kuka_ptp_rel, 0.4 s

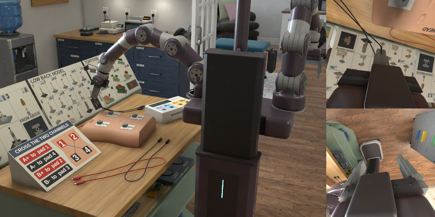R joints 8 -1 6 120 0 55 -8, 344 -227 1124, 0 0 -100, 0 -100 0, 94. L joints 84 51 10 67 -10 29 -161, 102 787 954, -5 39 -92, -100 -10 1, 3. Torso joints 736. Base. Camera -1510 -311 1600, 86 37 -35, 40 -92 0

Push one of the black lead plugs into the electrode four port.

L: PTP_REL {A1 -0.12, A2 0.50, A3 0.06, A4 -0.31, A5 -0.16, A6 -0.22, A7 0.27}
L: GRIP(0.0)
